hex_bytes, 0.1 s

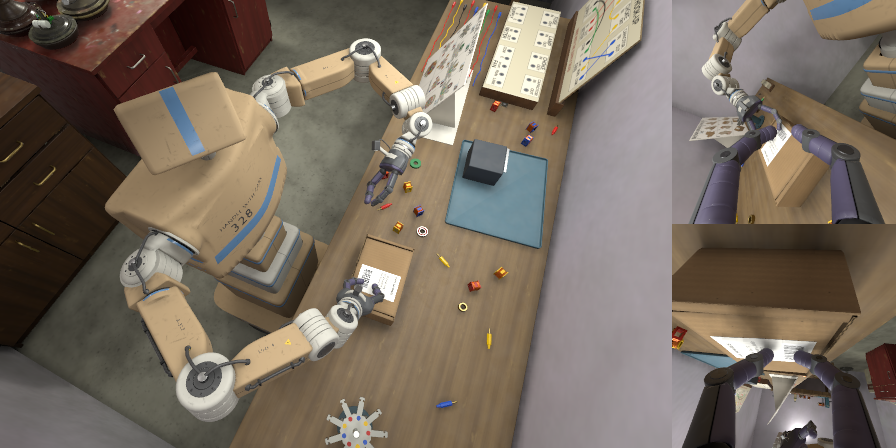R 61 892 247, 33 74 58, -91 9 40, 22, tips 0 -20 146, 0 19 145. L 76 781 450, -53 33 -78, -42 69 59, 16, tips 0 17 146, 0 -16 147. Base. Camera 1785, -2 90 44, 100 3 0

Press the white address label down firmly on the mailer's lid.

7F77F77F879D80D85FD098008008008008008007FA7FE7FF800800800DDF800800800800800800800800800
